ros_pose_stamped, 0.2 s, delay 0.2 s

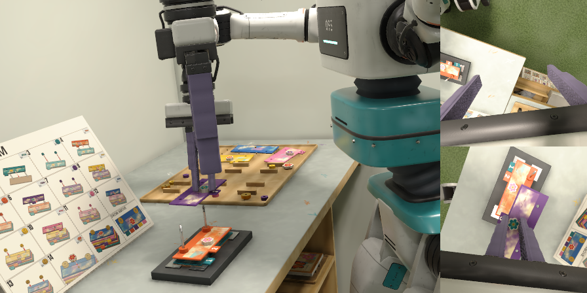R 430 21 129, 6 17 -98, 97 -22 2, 21. L 427 397 290, 0 0 -100, 0 100 0, 128. Base. Camera 447 1102 462, -5 -97 -23, -99 8 -11
right_pose: {position: {x: 0.4299, y: 0.0208, z: 0.1287}, orientation: {x: -0.779, y: -0.621, z: -0.078, w: 0.047}}
right_gripper: {position: 0.0205}
left_pose: {position: {x: 0.4265, y: 0.3968, z: 0.2905}, orientation: {x: 0.000, y: 1.000, z: 0.001, w: 0.000}}
left_gripper: {position: 0.1280}
base: {forward: 0.0000, left: 0.0000, turn_left: 0.000}

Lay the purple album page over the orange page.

right_pose: {position: {x: 0.4350, y: 0.0886, z: 0.1202}, orientation: {x: -0.779, y: -0.619, z: -0.075, w: 0.060}}
right_gripper: {position: 0.0162}
left_pose: {position: {x: 0.4264, y: 0.3971, z: 0.2901}, orientation: {x: 0.000, y: 1.000, z: 0.000, w: 0.000}}
base: {forward: -0.0002, left: 0.0000, turn_left: 0.000}
